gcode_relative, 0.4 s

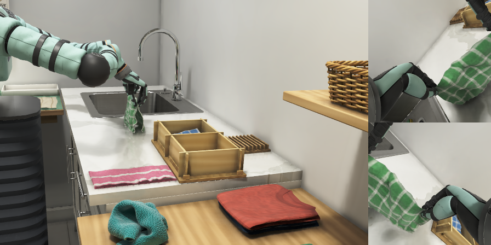R 498 -60 114, 4 0 -100, 100 -8 4, 0, tips 12 29 105, 18 41 105, 4 41 106. L 514 118 112, 4 -1 -100, -99 11 -4, 0, tips 11 -29 105, 16 -40 105, 4 -41 105. Base. Camera 167 -1450 443, 33 90 -27, 94 -34 3

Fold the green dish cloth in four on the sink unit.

T1 G91 G1 X25.9 Y-5.0 Z31.1 A-0.2 B-2.3 C0.1 S0.0
T2 G91 G1 X25.1 Y-4.4 Z32.1 A-0.2 B-1.9 C0.0 S0.0
